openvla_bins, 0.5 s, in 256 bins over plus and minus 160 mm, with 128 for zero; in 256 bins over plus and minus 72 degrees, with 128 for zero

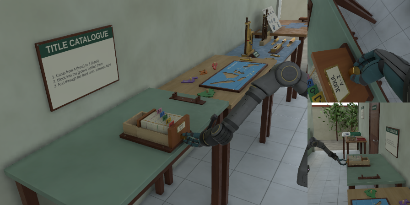R 137 148 1255, -82 -17 55, 31 67 67, 20, tips 11 24 104, 21 56 105, 6 57 107. Base. Camera 677, -7 -92 -39

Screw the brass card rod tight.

159 123 101 142 133 109 138 129 117 128 128 137 128 128 138 127 128 128 128
